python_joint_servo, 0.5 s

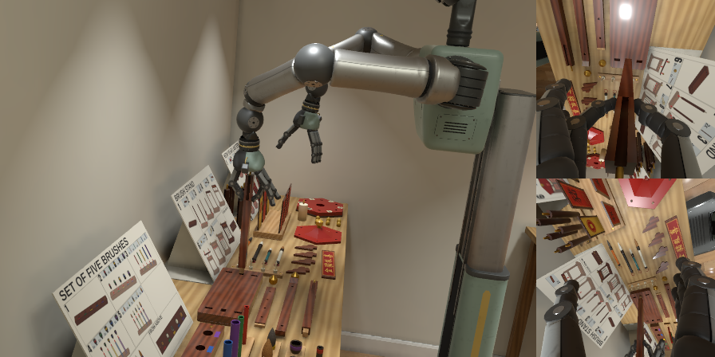R joints 116 52 -123 123 -68 -2 -3, 484 -261 361, 17 1 -99, -93 34 -16, 126, tips 0 -75 145, 23 74 147, 0 74 147, -23 74 147. L joints 95 17 -115 78 -63 14 -27, 590 75 278, -3 -11 -99, 100 0 -3, 16, tips 0 17 145, 23 -78 145, 0 -17 146, -23 -87 142. Torso joints 932. Base. Camera 324 1610 743, 13 -96 -25, -98 -16 9
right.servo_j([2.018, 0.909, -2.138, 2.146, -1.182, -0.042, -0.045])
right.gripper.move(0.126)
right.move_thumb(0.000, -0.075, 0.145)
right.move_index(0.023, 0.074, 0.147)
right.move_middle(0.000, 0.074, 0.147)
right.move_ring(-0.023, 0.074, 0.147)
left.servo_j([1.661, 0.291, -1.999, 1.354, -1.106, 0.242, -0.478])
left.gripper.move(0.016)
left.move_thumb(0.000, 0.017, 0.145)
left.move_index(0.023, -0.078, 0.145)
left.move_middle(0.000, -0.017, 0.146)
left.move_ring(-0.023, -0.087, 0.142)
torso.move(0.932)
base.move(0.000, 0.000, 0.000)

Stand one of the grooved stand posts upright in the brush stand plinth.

left.servo_j([1.641, 0.286, -2.005, 1.343, -1.093, 0.230, -0.482])
left.gripper.move(0.001)
left.move_thumb(0.000, -0.001, 0.137)
left.move_middle(0.000, 0.011, 0.132)
left.move_ring(-0.023, -0.089, 0.140)
